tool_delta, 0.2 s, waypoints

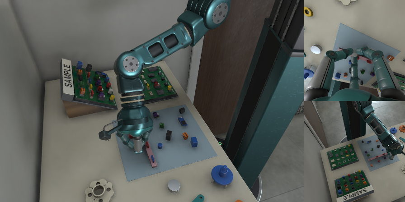R -47 546 409, -1 100 0, -20 0 98, 10, tips 0 -12 152, 12 7 152, -12 7 152. Base. Camera 1370, 0 67 74, 100 0 0

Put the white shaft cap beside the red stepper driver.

R476551491499499490490t500508496i490494495m510494495 B501500500
